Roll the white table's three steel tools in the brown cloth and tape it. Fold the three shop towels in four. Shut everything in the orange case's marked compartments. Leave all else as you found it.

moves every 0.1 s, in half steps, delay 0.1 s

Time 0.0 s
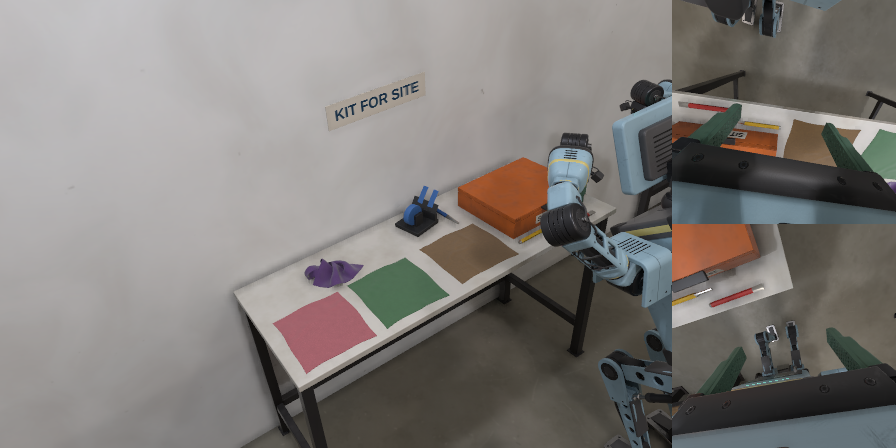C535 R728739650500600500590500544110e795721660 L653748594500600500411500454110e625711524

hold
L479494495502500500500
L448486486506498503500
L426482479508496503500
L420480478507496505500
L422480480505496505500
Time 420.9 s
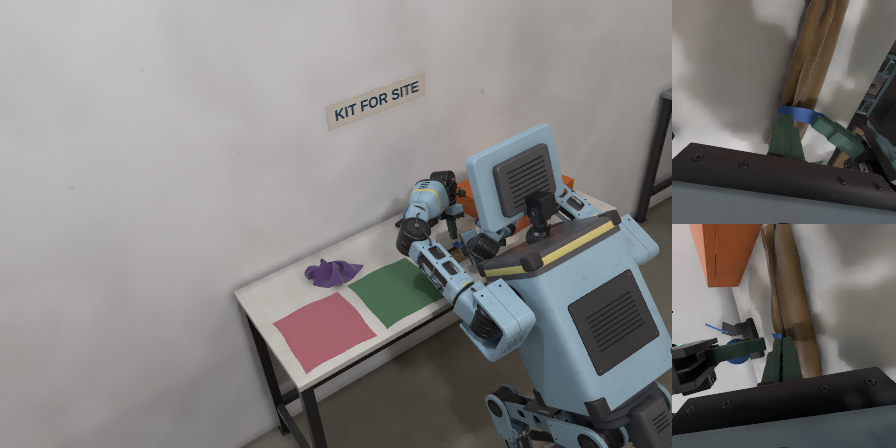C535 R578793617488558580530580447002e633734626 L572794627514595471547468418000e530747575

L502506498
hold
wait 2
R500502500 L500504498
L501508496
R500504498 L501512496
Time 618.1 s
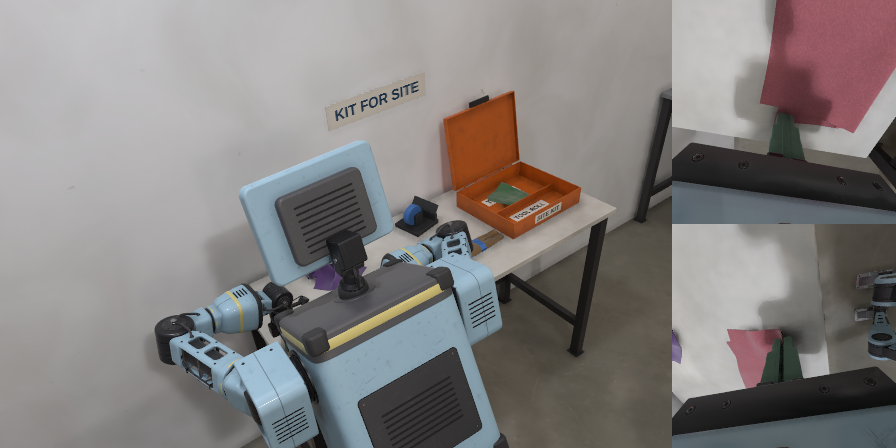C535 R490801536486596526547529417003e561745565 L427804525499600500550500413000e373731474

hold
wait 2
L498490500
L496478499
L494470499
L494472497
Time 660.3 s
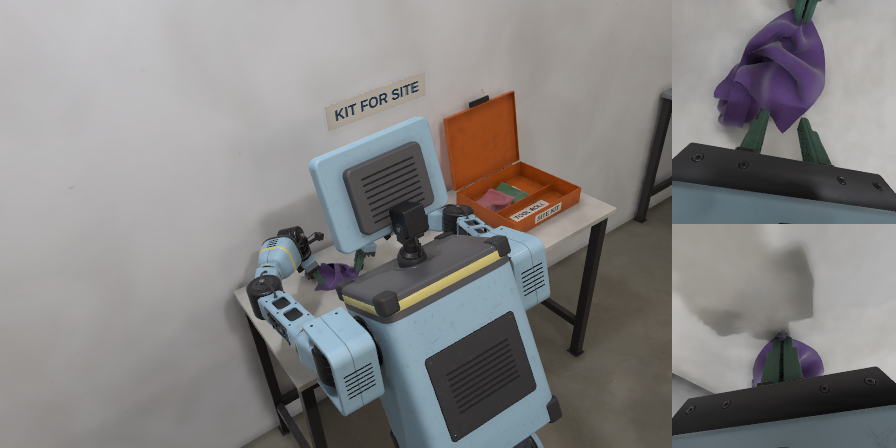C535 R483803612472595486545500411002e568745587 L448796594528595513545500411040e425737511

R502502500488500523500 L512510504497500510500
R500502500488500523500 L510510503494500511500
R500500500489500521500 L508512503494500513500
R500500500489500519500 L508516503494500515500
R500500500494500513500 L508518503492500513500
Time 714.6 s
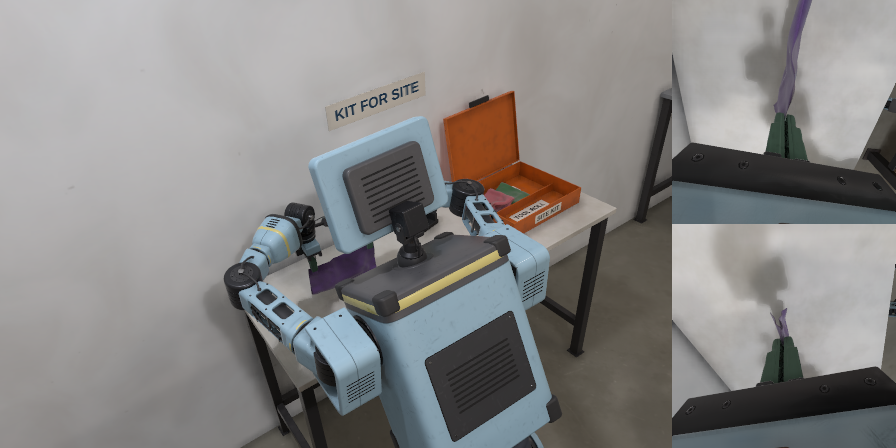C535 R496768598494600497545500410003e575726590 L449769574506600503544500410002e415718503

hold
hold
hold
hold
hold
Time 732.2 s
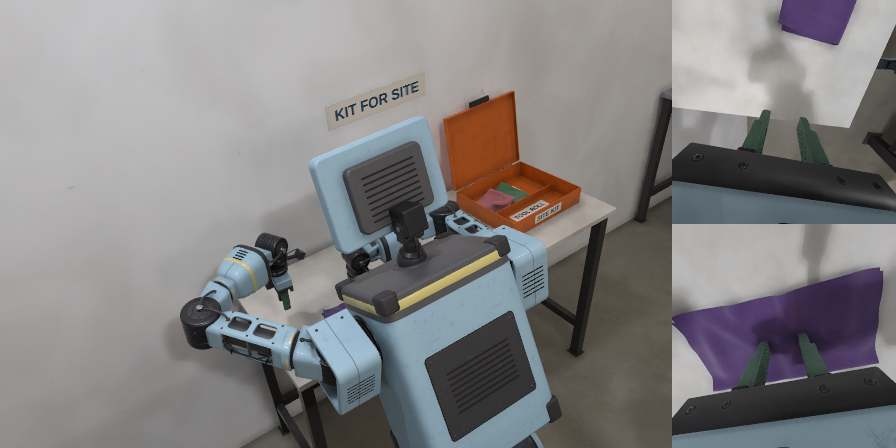C535 R486802560501600500590500543040e558740585 L428771539500600500544500410037e395715470

R503498494500500500508
R503500496
R503500496
R503500496
hold
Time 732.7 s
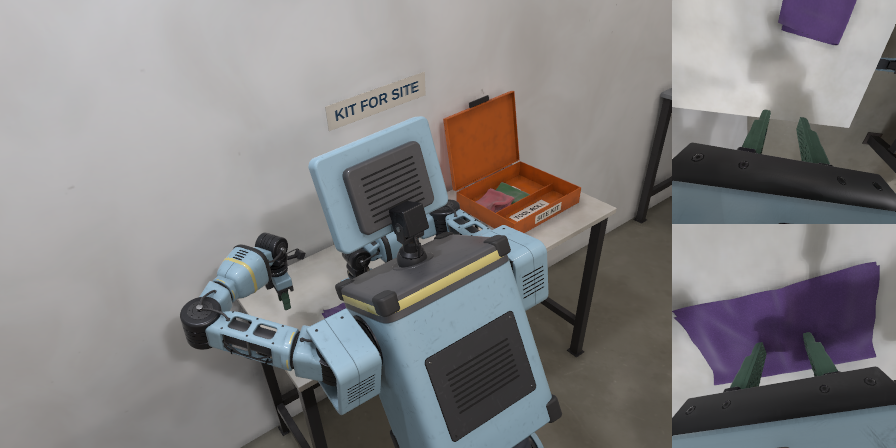C535 R487801559500600500590500543052e558739586 L428771539500600500544500410037e395715470

hold
hold
R500506500
R500512498
R500514498
R500512498
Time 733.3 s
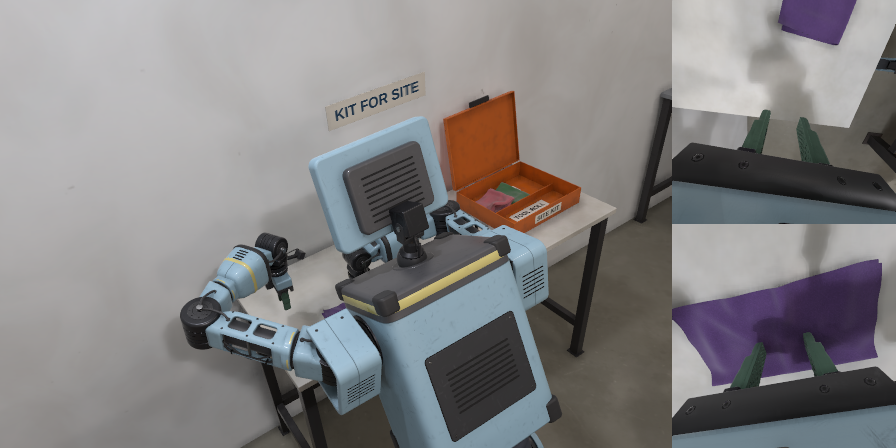C535 R487803558501600499590500543052e558741585 L428771539500600500544500410037e395715470

hold
hold
R500502500
R500504500
R500506500
R500508500
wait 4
R500508500500500500495
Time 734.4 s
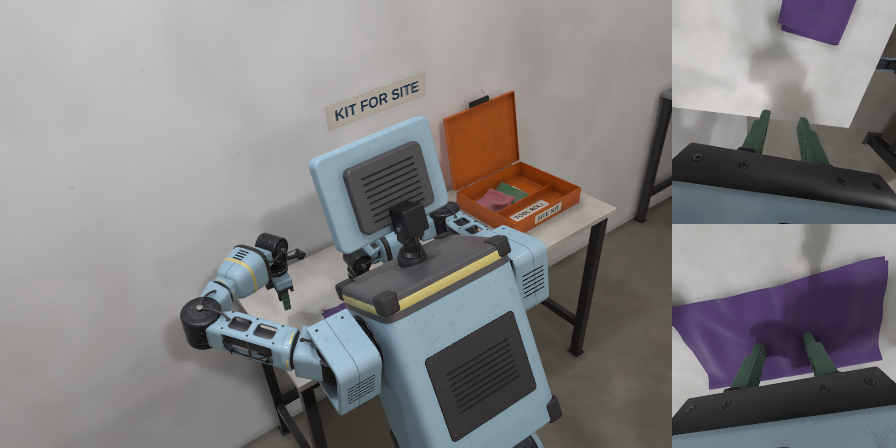C535 R487804558500600500590500543052e558741585 L428771539500600500544500410037e395715470

hold
hold
hold
R502508500498500500495
hold
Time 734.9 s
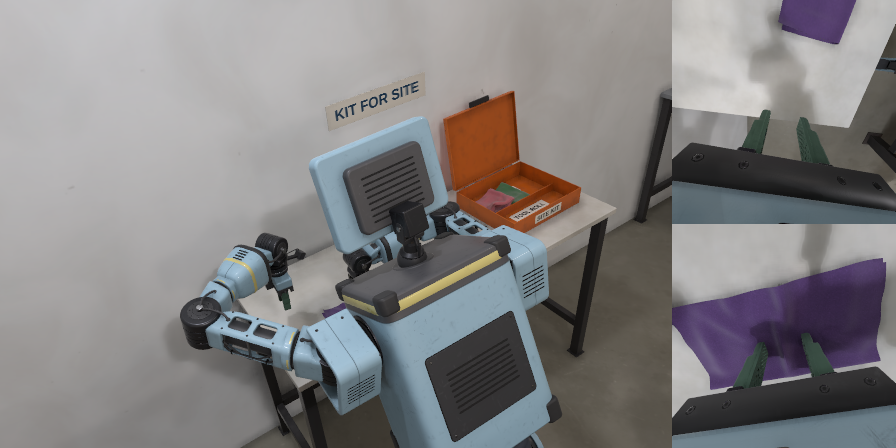C535 R487804558500600500590500543043e558741585 L428771539500600500544500410037e395715470

R500508500500500500495
hold
R500508500500500500496
hold
R502508500498500500495
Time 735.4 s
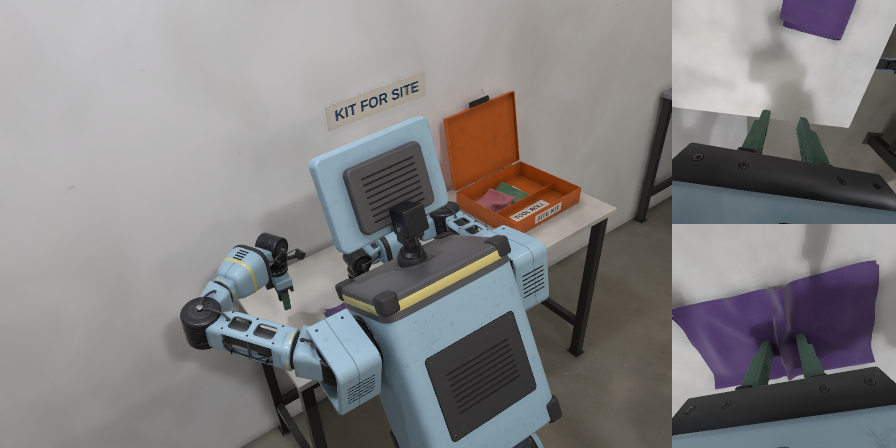C535 R487804558500600500590500543034e558741585 L428771539500600500544500410037e395715470

hold
R500508500500500500496
hold
R500508498500500500495
hold
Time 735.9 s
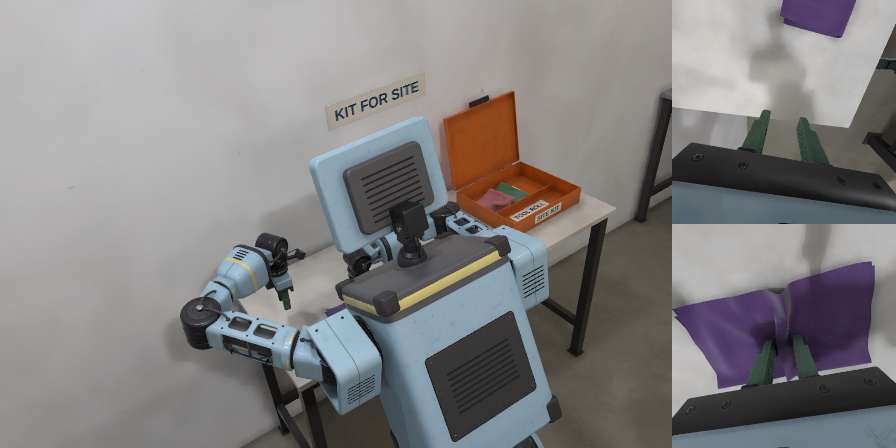C535 R487804558500600500590500543021e558741585 L428771539500600500544500410037e395715470

R502508500498500500496
hold
R502508500500500500495
hold
R500508498500500498494
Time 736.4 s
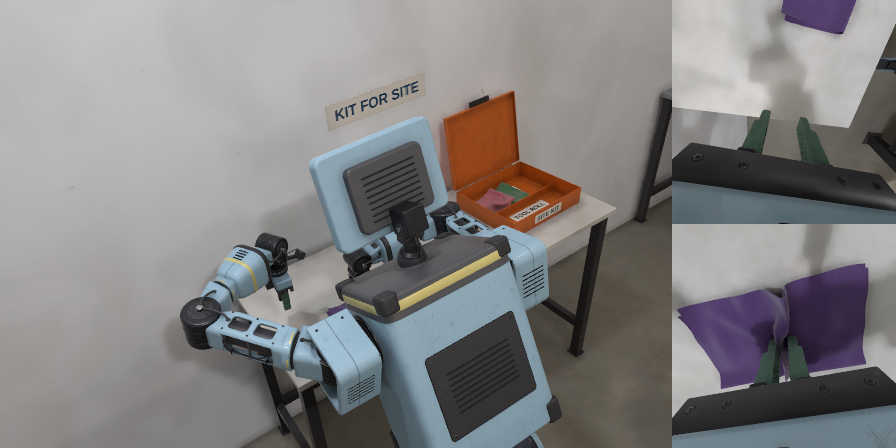C535 R487804558500600500590500543013e559741585 L428771539500600500544500410037e395715470

R500508498498500498494
R500508500498500500500
hold
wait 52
R500504500
R500496500
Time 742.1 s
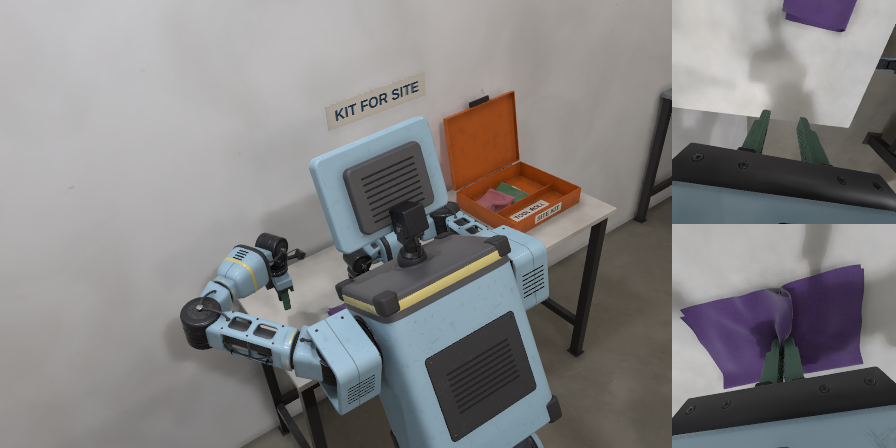C535 R487804558500600500590500543004e558741585 L428771539500600500544500410037e395715470

R500486500
R500474500502500500500
R502460500502500500495
R502450500
R500438502
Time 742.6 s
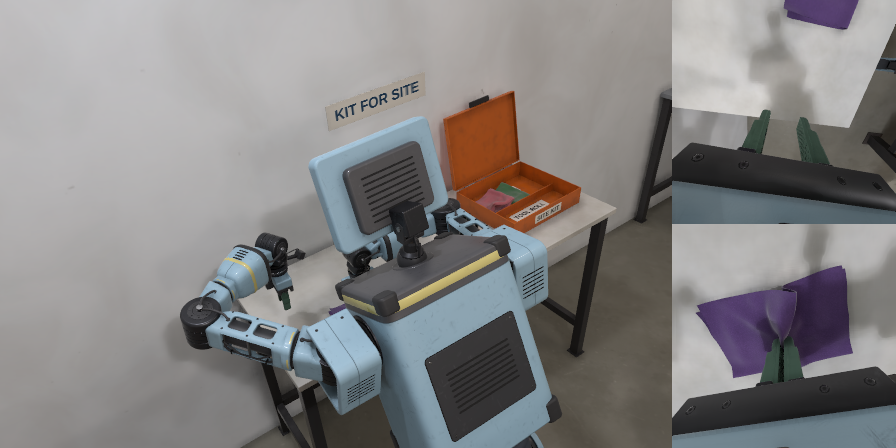C535 R487796558500600500590500543003e559737586 L428771539500600500544500410037e395715470

R502432502
R501424506
R504424511
R507424517
R512426524
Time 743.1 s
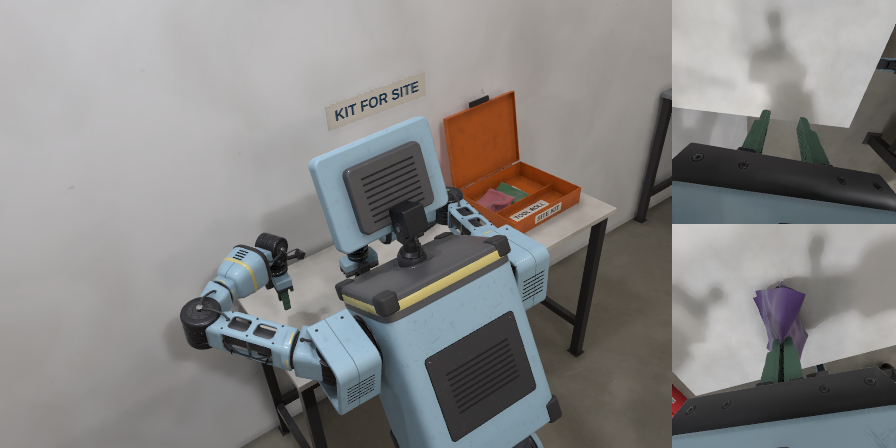C535 R488776561500600500590500543003e560727587 L428771539500600500544500410037e395715470

R519430533500498500500
R524436540500496500500
R530440545500496500500
R533442550500496500500
R531450547500496498500e536462501
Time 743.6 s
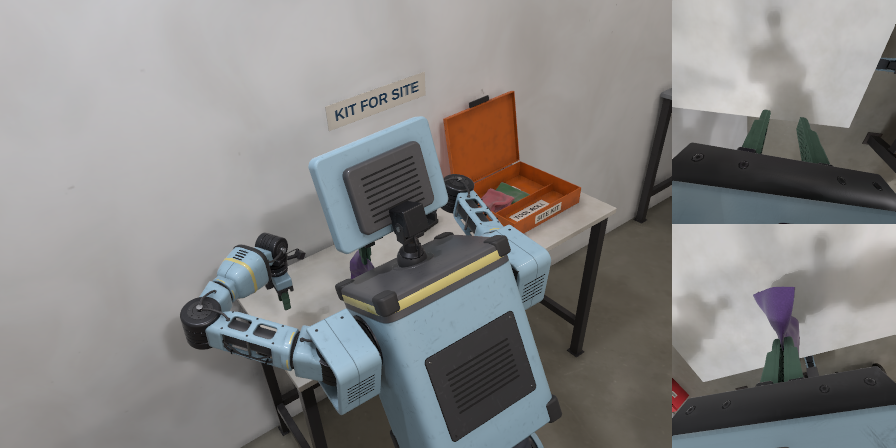C535 R494760570500600500589500545003e566720588 L428771539500600500544500410037e395715470

R526456538500496498500e531454499
R518468527500496500500e527464498
R512482516
R505488509
hold
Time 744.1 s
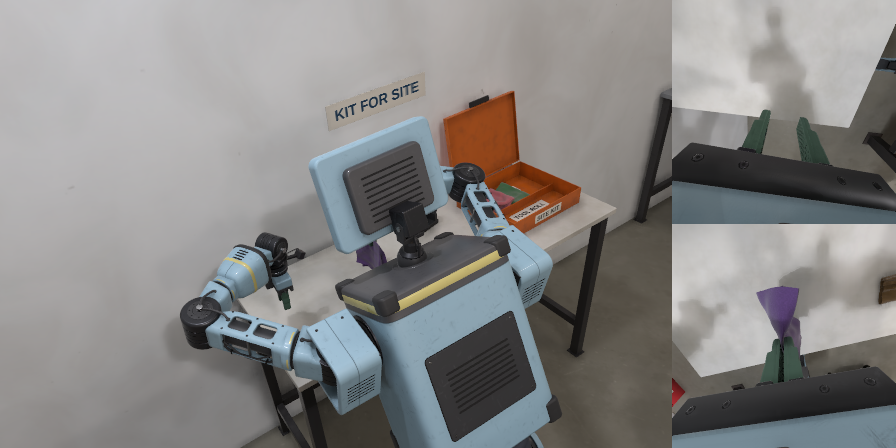C535 R499751578500600500588500548003e574711589 L428771539500600500544500410037e395715470

hold
hold
hold
hold
hold
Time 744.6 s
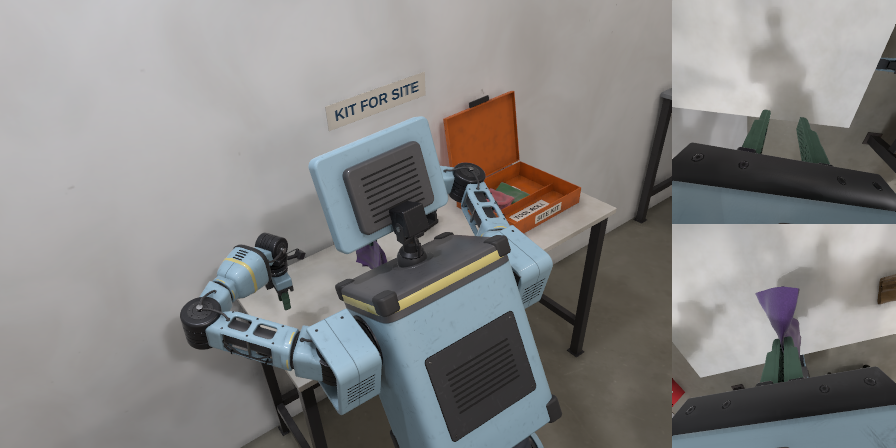C535 R499751578500600500588500547003e574711589 L428771539500600500544500410037e395715470

hold
hold
hold
hold
hold
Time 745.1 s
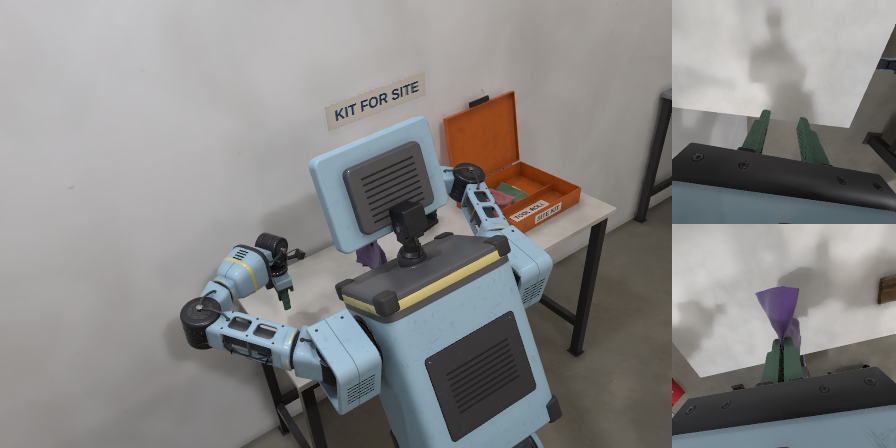C535 R499751578500600500588500547003e574711589 L428771539500600500544500410037e395715470

hold
B500499500
B500496500
B500494500
B500492500
B501490500
B501488500
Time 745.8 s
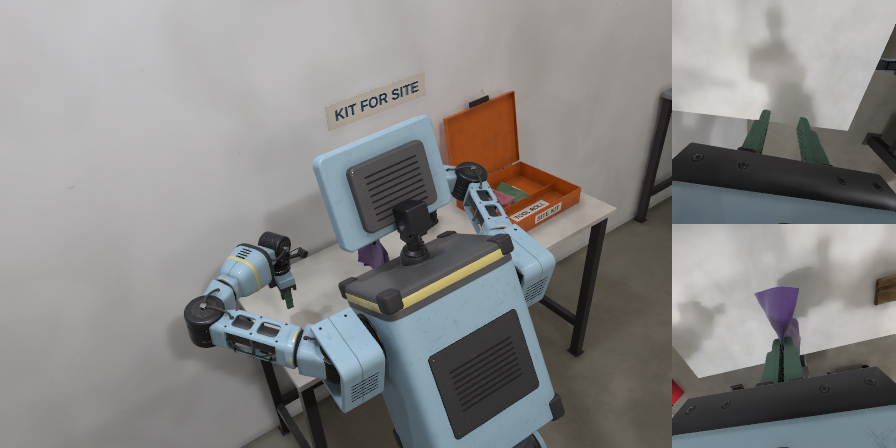C535 R502751580500600500588500547003e576711590 L431771540500600500544500410037e397715471

B501486500
B500484500
B500481500
B501479500
B501477500
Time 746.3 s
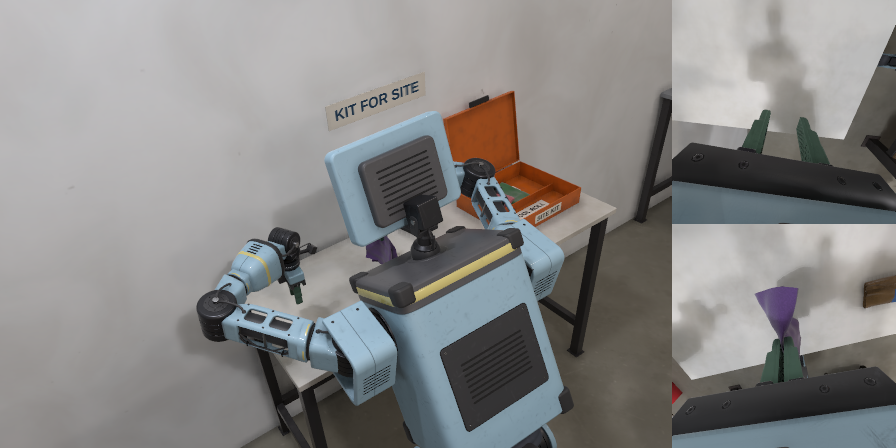C535 R509751584500600500588500547003e583711594 L438771545500600500544500410037e404715476

B501476500
B501474500
B501472500
B501470500
B501469500
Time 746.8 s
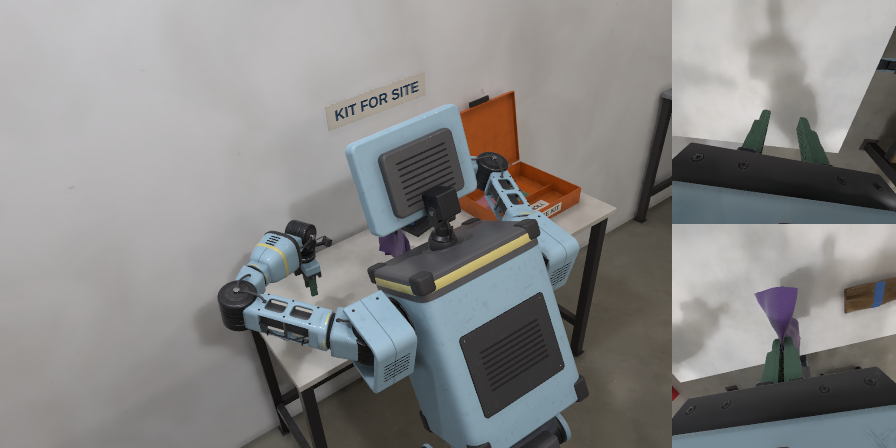C535 R521751592500600500588500547003e594711601 L450771552500600500544500410037e415715483

B502468500
B502467500
B501466500
B501464500
B501462500
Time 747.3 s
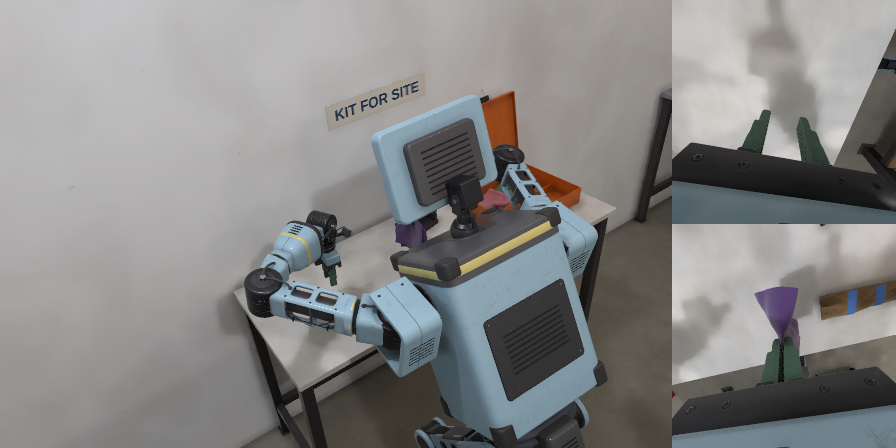C535 R538751602500600500588500547003e612711613 L467771563500600500544500410037e434715494

B502462500
B502461500
B502461500
B501460500
B501460500
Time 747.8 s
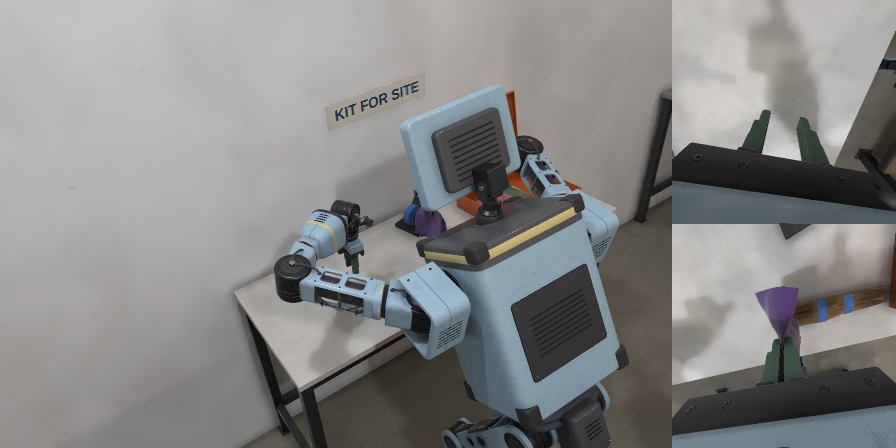C535 R554751612500600500588500547003e627711622 L483771573500600500544500410037e448715503

R500500500 B502459500
B502459500
B502459500
B501459500
B501459501
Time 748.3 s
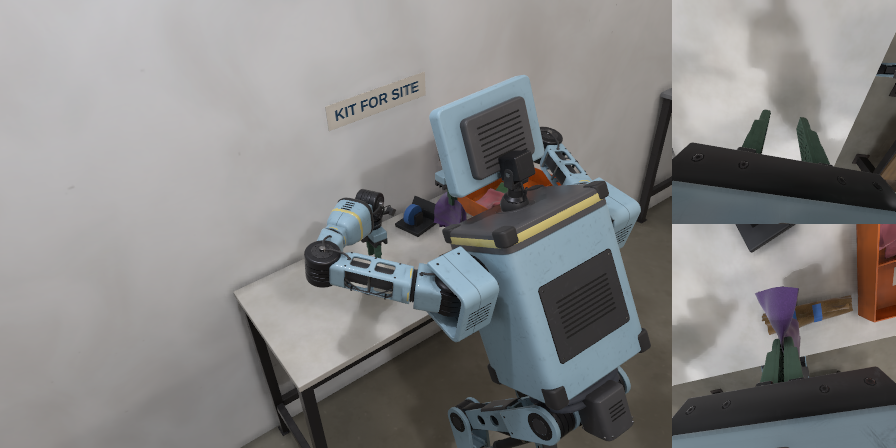C535 R572751624500600500588500547003e645711633 L501771585500600500544500410037e466715515

B502459501
B502460500
B502461499
B501462500
B501462500
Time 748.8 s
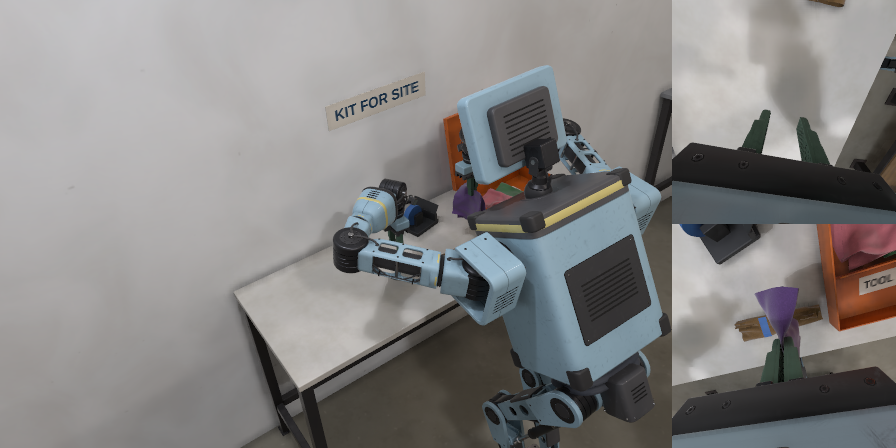C535 R592751637500600500588500547003e667711647 L521771597500600500544500410037e488715528

B501463500
B502463500
B502465500
B502466500
B501468500
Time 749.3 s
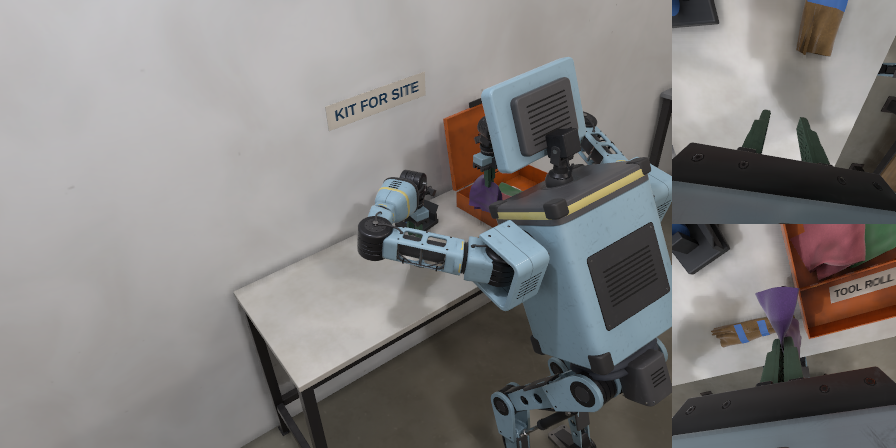C535 R609751647500600500588500547003e683711657 L538771607500600500544500410037e505715539

B501469500
B501471500
B501472500
B501474500
B501476500
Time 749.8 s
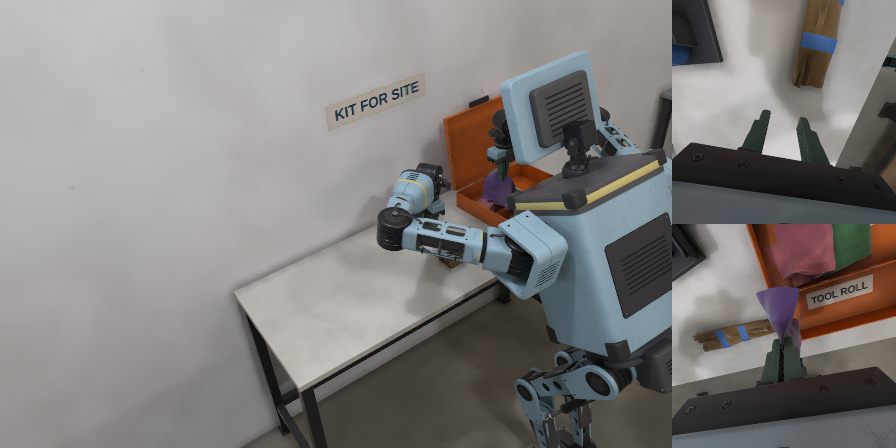C535 R621751655500600500588500547003e694711664 L550771615500600500544500410037e516715545

B501478500
B501479500
B501481500
B501484500
B500486500
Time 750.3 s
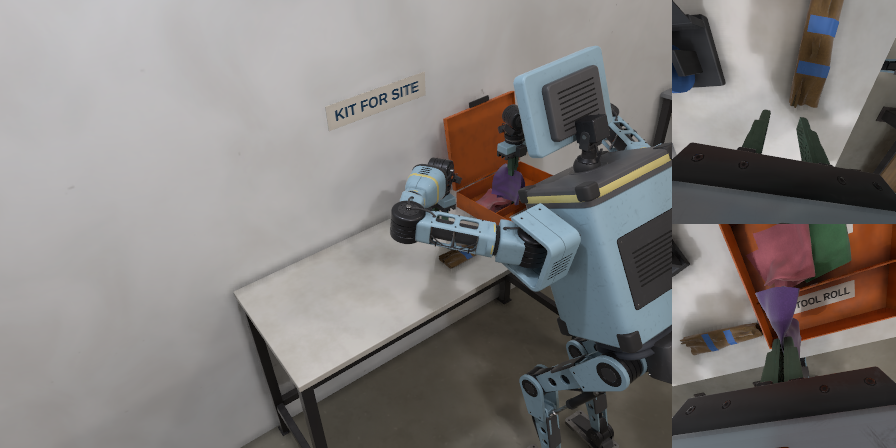C535 R631751661500600500588500547003e706711671 L560771621500600500544500410037e527715553

B500488500
B500490500
B501492500
B500494500
hold
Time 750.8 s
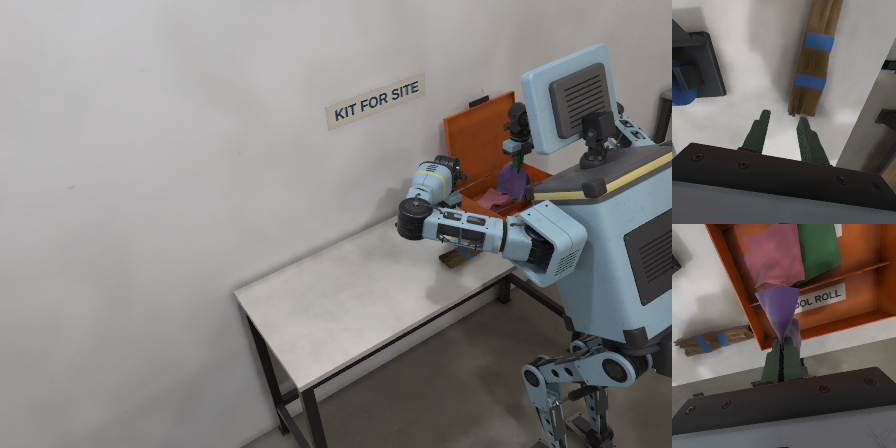C535 R635751664500600500588500547003e710711674 L564771624500600500544500410037e531715555

B500499500
hold
hold
hold
hold
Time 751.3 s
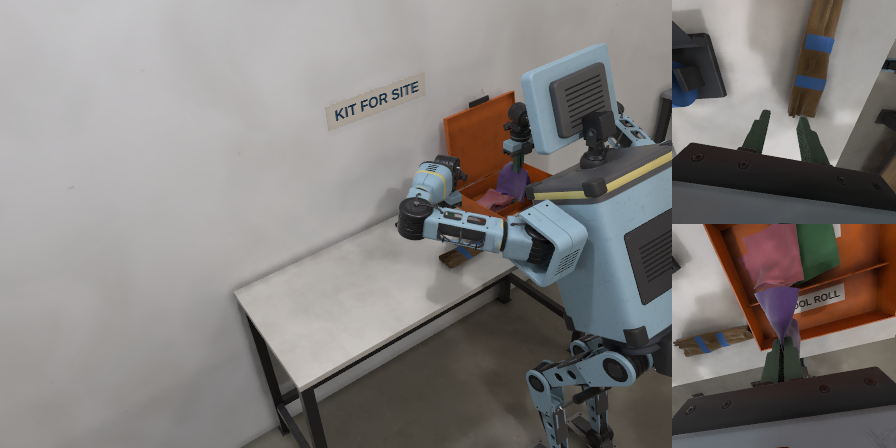C535 R635751664500600500588500547003e710711674 L565771624500600500544500410037e532715555

hold
hold
hold
hold
R506504539500496500500
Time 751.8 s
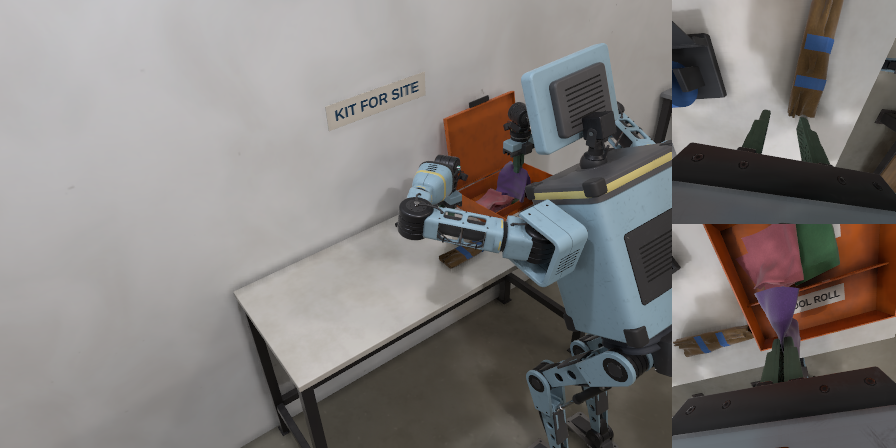C535 R635751664500600500588500547003e710711674 L565771624500600500544500410037e532715555

R512508579500492500500
R514514593500492500500
R511516587500494502500
R506520578500496500500
R504524569502496500500
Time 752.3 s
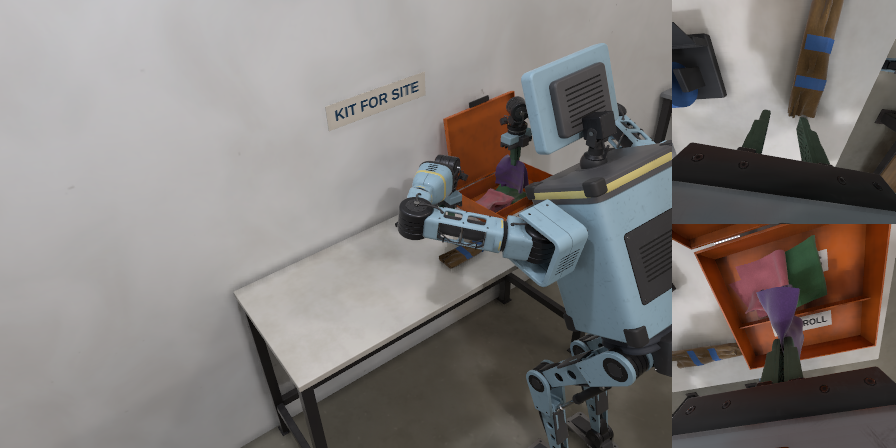C535 R638754683500600499585501552003e713714675 L565771624500600500544500410037e532715555

R499530559
R499534548
R499538534
R498538524
R500540514
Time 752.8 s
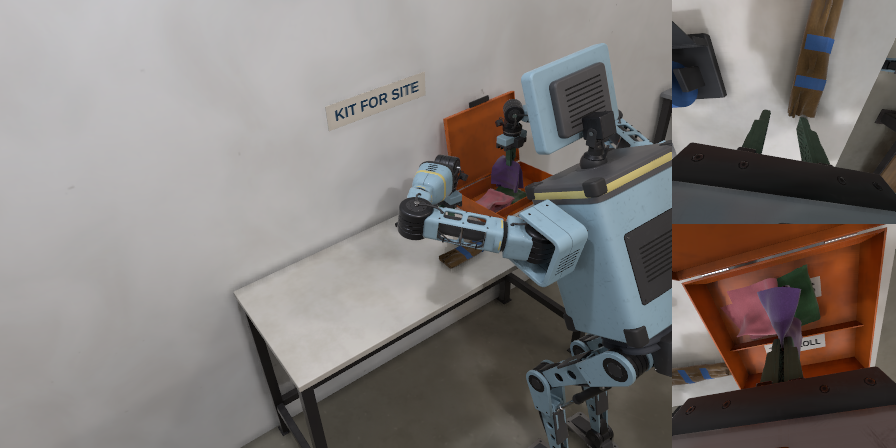C535 R638764697500600500585500553003e711719675 L565771624500600500544500410037e532715555

R499538506500500502500
R501534504
R502530502497500504500
R506524503497500504500
R509522505497500506500
